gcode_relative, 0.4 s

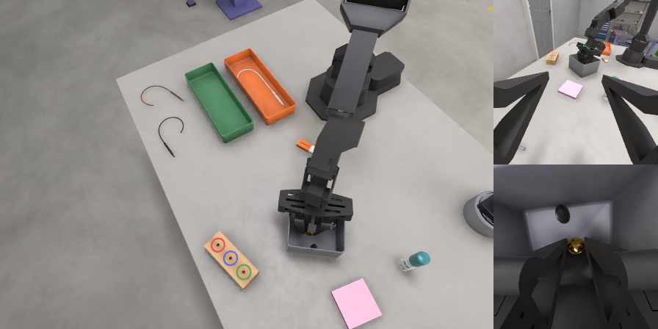R 380 -174 26, 15 24 -96, 78 -62 -3, 21. L 331 163 180, 26 -95 -19, -96 -27 5, 66. Camera 551 -69 689, -17 -44 -88, -88 48 -7

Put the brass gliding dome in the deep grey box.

T1 G91 G1 X0.7 Y0.8 Z-0.5 A0.3 B-0.2 C0.0 S36.4
